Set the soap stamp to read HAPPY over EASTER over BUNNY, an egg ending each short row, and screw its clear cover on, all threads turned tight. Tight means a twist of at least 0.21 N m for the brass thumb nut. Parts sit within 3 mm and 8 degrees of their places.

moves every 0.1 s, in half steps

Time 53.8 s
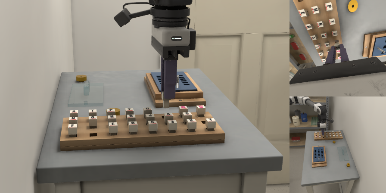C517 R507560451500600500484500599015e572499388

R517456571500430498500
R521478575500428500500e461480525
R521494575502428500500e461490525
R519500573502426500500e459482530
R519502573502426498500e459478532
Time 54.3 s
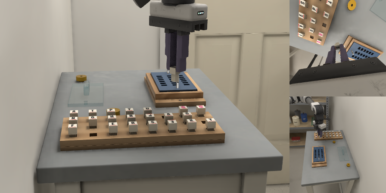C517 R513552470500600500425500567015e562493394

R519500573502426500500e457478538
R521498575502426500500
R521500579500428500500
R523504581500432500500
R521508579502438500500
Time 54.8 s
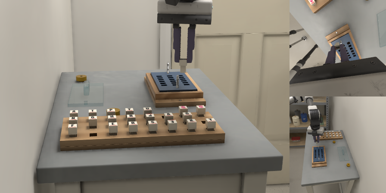C517 R518552490500600499400500510015e550487406

R516518555502456500500
R507526528502476500500
R502522508
hold
hold
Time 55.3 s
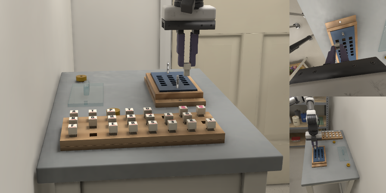C517 R520557497500600500401500488015e545487411

hold
R502518498
R502534498
R502536498
R500526500
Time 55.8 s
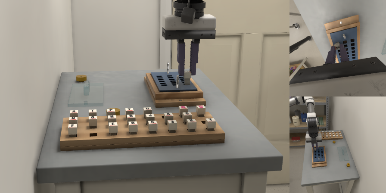C517 R520562497500600500401500488015e545489411

R500524500
R500526500
R500518500
hold
hold
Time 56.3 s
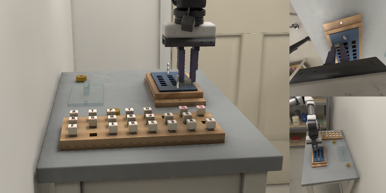C517 R520566497500600500401500489015e544491411

R500504500500500498510
R500504500500500498509
hold
hold
R500480500
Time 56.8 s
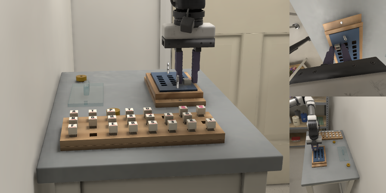C517 R520566497501600500401501489024e544492411

R500450500
R485444475500512502500
R457466432500538502500
R438490402500560500500
R434500395500572500500
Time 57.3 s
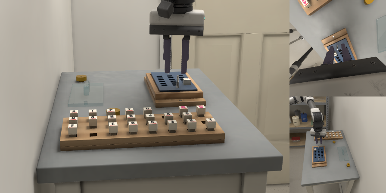C517 R512558483500600501402500518024e551489404

R440502402498576500500
R443500408498576500500
R445500412498576500500
R445500412498578502500
R443502410500578502500
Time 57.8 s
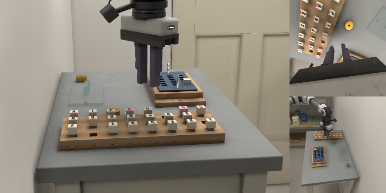C517 R497558460500600500434500575024e560494396

R441502408500578500500
R441504408498572500500
R445508412498564502500
R457518428498550502500
R474528457498534500500
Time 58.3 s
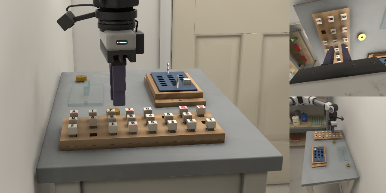C517 R484560439500600500482500598024e562499394

R489528482498518500500
R496516496
hold
hold
hold
R500510502
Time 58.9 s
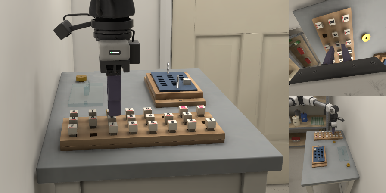C517 R483563438500600500487500599024e562501394

R498520502
R498522502
R498516500500500500476
hold
hold
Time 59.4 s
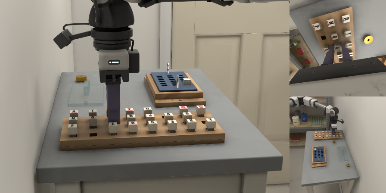C517 R483567438500600500487500599024e561502394

hold
hold
hold
R502496500
R502470500e504492498
R502442506500492500500
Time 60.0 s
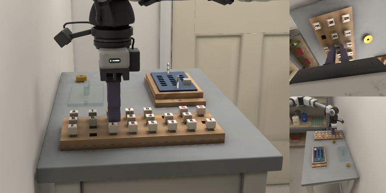C517 R483565438500600500487500599015e562502394

R515428535500470500500
R527434569500446500500
R539458592500430500500
R540482598502426500500
R540498594502424500500
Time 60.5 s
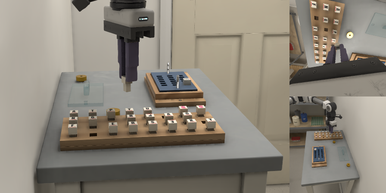C517 R489552452500600499450501587015e559493397

R539500592502424500500
R537500589502424498500
R537500589502424498500
R538500594502424500500
R542500598500424500500
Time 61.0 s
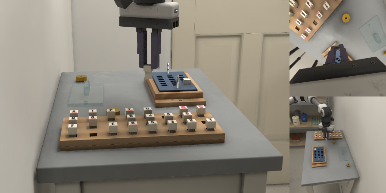C517 R500552478500600500405500531015e552488404

R542506598502432500500
R537514587502442500500
R524526557502462500500
R511534524500478500500
R504526506
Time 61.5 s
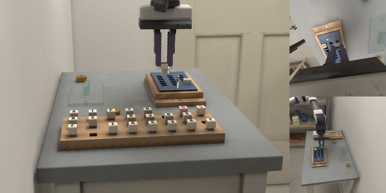C517 R507556495500600500400500490015e543486413

hold
hold
hold
R498510498
R498522498
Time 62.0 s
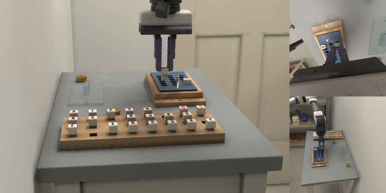C517 R507560495500600500401500488015e543487413

R500526500
R500522500
R500524500
R500526500
R502518500
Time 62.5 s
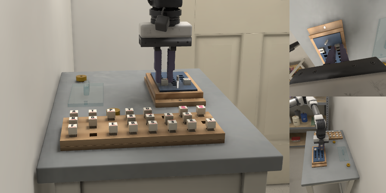C517 R507566496500600500401500488015e542490414

R500506500
hold
hold
R500504500500500500510
R500504500500500500509
hold
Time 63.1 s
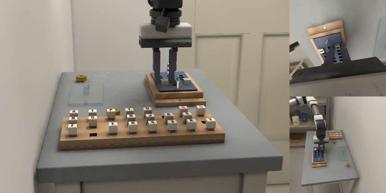C517 R507566496500600499401500488025e542491414

hold
R500482500
R500452500
R499444474500486500500
R501464426500460498500
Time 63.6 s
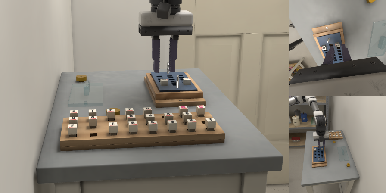C517 R507558492500600500402500482024e544487412

R500488392502438498500
R500498388502428500500
R502500398500426500500
R502500406498426500500
R501500408500424500500
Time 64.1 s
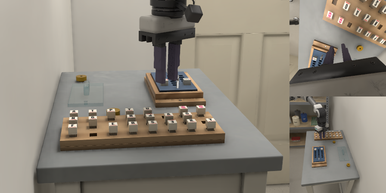C517 R508558466500600500432500427024e562483397

R499502408500424500500
R500502404500426500500
R500500402500426500500
R502502402500430500500
R502506404500436500500
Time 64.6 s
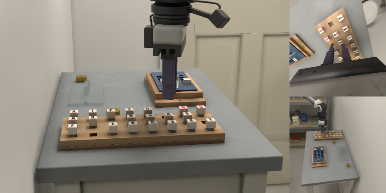C517 R508558441500600500490500400024e578480389

R501516420500448498500
R500528450500466498500
R499528478498482500500
hold
hold
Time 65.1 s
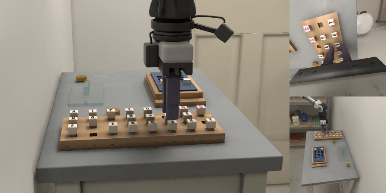C517 R508563432500600500513500401024e583482387

hold
hold
R500510500
R502518500
R502520502
R500516500500500500476
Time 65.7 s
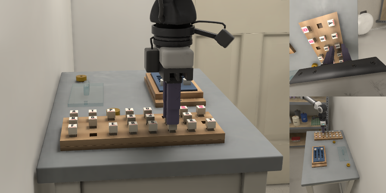C517 R508565432500600500513500401024e583483387

hold
hold
hold
hold
hold
R500496500
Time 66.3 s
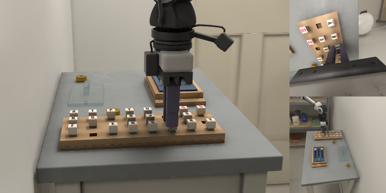C517 R508566432500600500513500401015e582483387

R500470502500502500500
R500440508500508500500
R504426540500532500500
R507432576500556500500
R508458602500572500500
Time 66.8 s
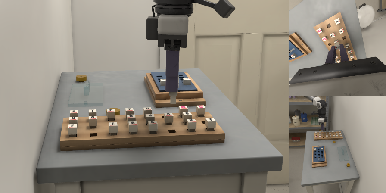C517 R509552442499600500485499401015e582478389

R510484608500576498500
R510498606500578498500
R508500602500578500500
R510500602502576500500
R510500602502576500500
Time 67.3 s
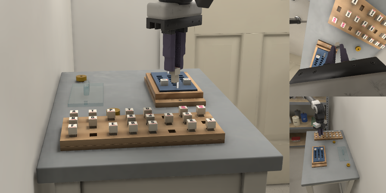C517 R511551469500600500426500433015e566479396

R510500606500576500500
R510502610500576500500
R510506610500568500500
R508512598500556500500
R506526562502534500500
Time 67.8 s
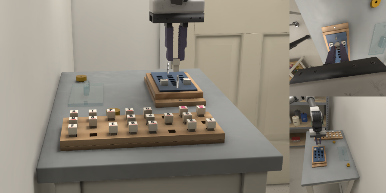C517 R514553495500600499401500485015e547482410

R503536526502514500500
R502528502
hold
hold
hold
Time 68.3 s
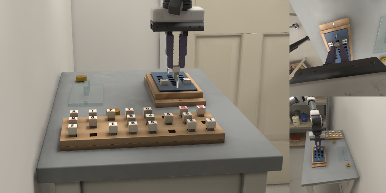C517 R514557496500600500401500488015e545485412

R498512500
R498524500
R500526500
R500522500
R500518500
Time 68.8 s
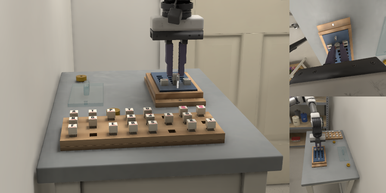C517 R514563496500600500401500488015e544487412

R500516500
hold
R500504500
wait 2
R500500500500500500510
R500500500500500500509
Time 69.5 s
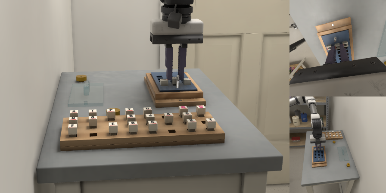C517 R514564496500600500401500488015e543488412

hold
hold
hold
R500482500
R498456496500502500500
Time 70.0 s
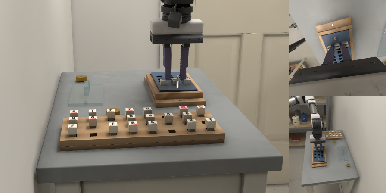C517 R514563496500600500401500488024e544488412

R489454470500522500500
R478476435500548500500e538512453
R473496417500566500500
R473502419500570500500
R477500427498572500500
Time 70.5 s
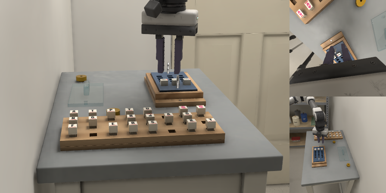C517 R509557482500600501404500528024e552489403

R479500431498572502500
R479500431498572502500
R479502431500572500500
R479500431500572500500
R479500431498572500500
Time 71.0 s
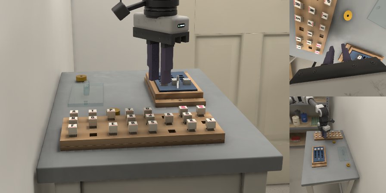C517 R503557464500600501439500579024e562493395

R477506429498570500500
R477514427498566500500
R482526443500552500500
R491532468500534500500
R496526488500518500500
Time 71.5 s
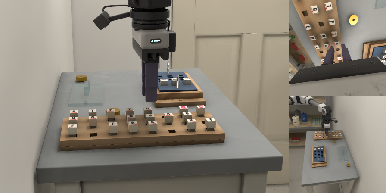C517 R499561450501600501482500598024e567498391

hold
hold
R500500502
hold
hold
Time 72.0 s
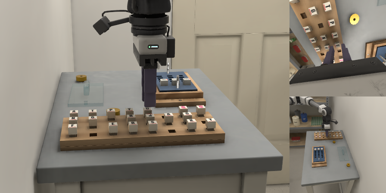C517 R498563449500600500487500599024e567499391

R502512500
R502520500
R502522500
R500516500500500502476
R500510500
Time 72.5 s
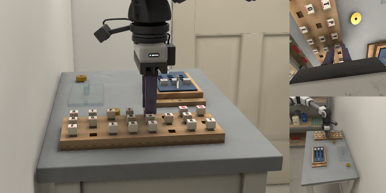C517 R499567449500600500487500599024e567501390

hold
hold
hold
hold
R500494500
R500470500
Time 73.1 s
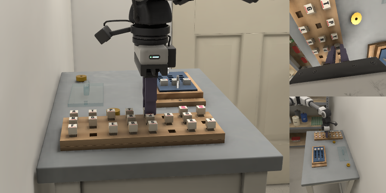C517 R499567449500600500487500599015e567501390

R502444506500492500500
R513428531500470500500
R524432561500444498500
R531456581500430498500
R533482585500426500500
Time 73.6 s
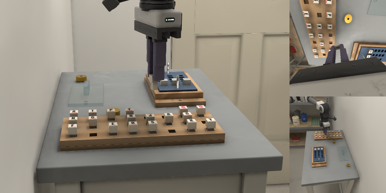C517 R503553459500600500456500590015e564491393

R535496585502426500500
R535500583502426500500
R533500581502426498500
R533500581502424500500
R533500583502424500500
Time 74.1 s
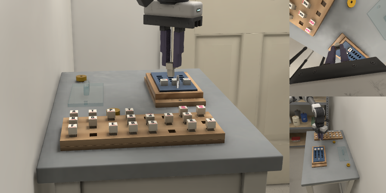C517 R511552481500600500410500544015e555485402

R535500587502426500500
R535506587502432498500
R533514581500440498500
R524526555500460500500
R511534526500478500500
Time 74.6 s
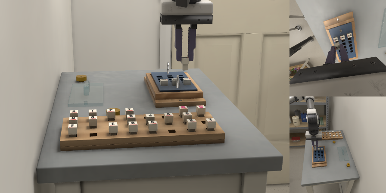C517 R519555500500600499400500492015e544480415

R502524506
R500510500
hold
hold
R498512498
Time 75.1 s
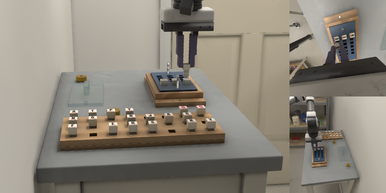C517 R520558501500600500401500488015e543482416

R498524498
R500526500
R500522502
R500522502
R500524500
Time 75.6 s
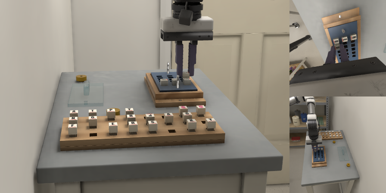C517 R520564501500600500401500488015e542485416

R500518500
hold
hold
R500502500502500500510
R500502500502500500509
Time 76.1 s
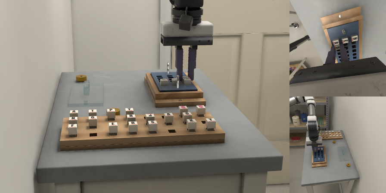C517 R520566501500600500401500488015e541485416

hold
hold
R500494500
R500468498
R498444492500504500500
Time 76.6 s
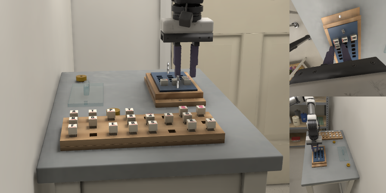C517 R520562501500600500401500488024e542485416

R492452454498526500500
R483478413498550500500
R480496393500568500500
R480500397500574500500
R482500405500574500500
